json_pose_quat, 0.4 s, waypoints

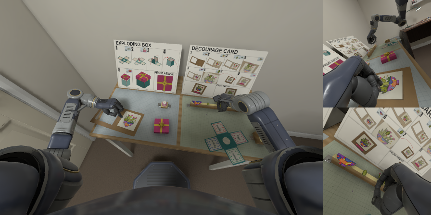R 439 -319 75, 0 1 -100, 98 -21 0, 0, tips 17 40 106, 19 52 108, 7 43 67, -10 41 60, -22 40 55. L 407 232 43, -23 -52 -82, -11 85 -51, 0, tips 21 -44 80, 17 -46 124, 6 -44 74, -10 -40 66, -22 -38 60. Base. Head 0 56. Camera 104 0 581, 56 0 -83, 0 -100 0
{"right": {"position": [0.439, -0.319, 0.075], "rotation": [0.004, -0.777, -0.630, -0.005], "gripper": 0.000, "thumb": [0.017, 0.040, 0.106], "index": [0.019, 0.052, 0.108], "middle": [0.007, 0.043, 0.067], "ring": [-0.010, 0.041, 0.060], "little": [-0.022, 0.040, 0.055]}, "left": {"position": [0.407, 0.232, 0.043], "rotation": [0.126, 0.020, -0.955, 0.269], "gripper": 0.000, "thumb": [0.021, -0.044, 0.080], "index": [0.017, -0.046, 0.124], "middle": [0.006, -0.044, 0.074], "ring": [-0.010, -0.040, 0.066], "little": [-0.022, -0.038, 0.060]}, "base": [0.000, 0.000, 0.000], "head": [0.000, 0.977]}

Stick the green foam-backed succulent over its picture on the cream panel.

{"right": {"position": [0.434, -0.244, 0.075], "rotation": [0.004, -0.744, -0.668, -0.003], "thumb": [0.018, 0.044, 0.105], "index": [0.020, 0.049, 0.107]}, "left": {"position": [0.412, 0.246, 0.044], "thumb": [0.021, -0.044, 0.081], "index": [0.017, -0.047, 0.125]}}
